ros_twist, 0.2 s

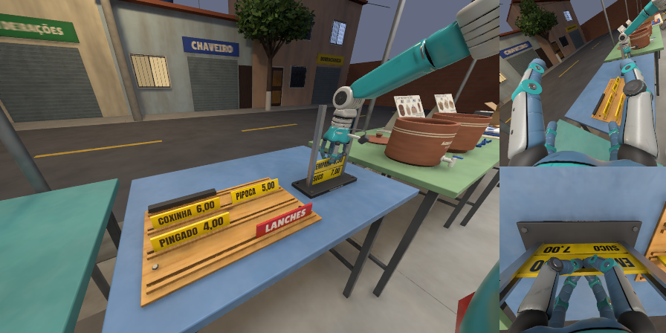R 430 -635 93, 5 4 -100, 80 60 6, 5, tips 0 -9 121, 10 0 122, 0 10 122, -10 0 121. L 414 177 395, 46 -88 -7, -82 -46 33, 126, tips 0 73 123, 73 0 123, 0 -73 123, -73 0 123. Base. Head -37 25. Camera 150 -55 338, 73 -54 -43, -60 -80 0

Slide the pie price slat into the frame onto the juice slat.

right_twist: {linear: {x: 0.002, y: 0.001, z: -0.015}, angular: {x: 0.00, y: 0.00, z: 0.00}}
right_gripper: {position: 0.001}
right_thumb: {thumb_x: 0.000, thumb_y: -0.090, thumb_z: 0.055}
right_index: {index_x: 0.145, index_y: 0.000, index_z: 0.110}
right_middle: {middle_x: -0.005, middle_y: 0.135, middle_z: 0.100}
right_ring: {ring_x: -0.120, ring_y: 0.000, ring_z: 0.080}
left_twist: {linear: {x: 0.000, y: 0.000, z: 0.000}, angular: {x: 0.00, y: 0.00, z: 0.00}}
left_gripper: {position: 0.126}
left_thumb: {thumb_x: 0.000, thumb_y: 0.000, thumb_z: 0.000}
left_index: {index_x: 0.000, index_y: 0.000, index_z: 0.000}
left_middle: {middle_x: 0.000, middle_y: 0.000, middle_z: 0.000}
left_ring: {ring_x: 0.000, ring_y: 0.000, ring_z: 0.000}
cmd_vel: {linear: {x: 0.000, y: 0.000}, angular: {z: 0.00}}
head: {pan: 0.00, tilt: 0.00}
